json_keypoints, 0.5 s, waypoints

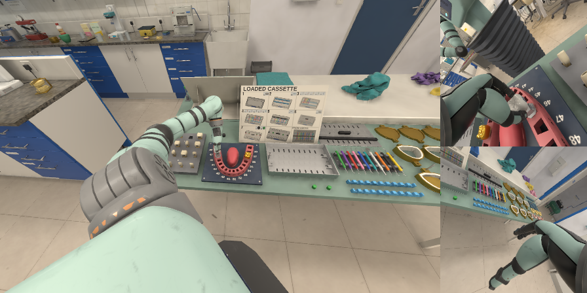R 439 -224 1041, 0 0 -100, 100 0 0, 81, tips 13 -10 103, 18 89 104, 3 90 105. L 354 484 866, -1 0 -100, 49 87 0, 15, tips 13 -20 104, 13 -57 105, 5 -38 53. Base. Head 52 45. Camera 79 66 1429, 39 55 -74, 78 -62 -5
{"right": {"points": [438.9, -223.9, 1160.7, 388.4, -224.1, 1040.9, 489.0, -224.2, 1040.6], "thumb": [12.6, -10.3, 103.3], "index": [17.8, 89.0, 104.3], "middle": [3.4, 89.6, 105.3]}, "left": {"points": [354.6, 484.2, 985.9, 362.4, 499.0, 865.8, 345.6, 468.8, 866.0], "thumb": [13.2, -20.4, 103.9], "index": [12.9, -57.2, 105.5], "middle": [5.3, -37.8, 52.5]}, "base": [0.0, 0.0, 0.000], "head": [0.899, 0.784]}

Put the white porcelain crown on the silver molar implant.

{"right": {"points": [439.0, -224.1, 1160.7, 388.5, -224.1, 1040.8, 489.1, -224.2, 1040.6]}, "left": {"points": [355.9, 483.5, 969.1, 360.2, 492.0, 849.1, 350.4, 474.4, 849.1], "thumb": [13.9, -33.1, 100.4], "index": [14.7, -43.6, 101.7], "middle": [5.3, -37.8, 52.4]}, "base": [0.0, 0.3, 0.000], "head": [0.898, 0.784]}
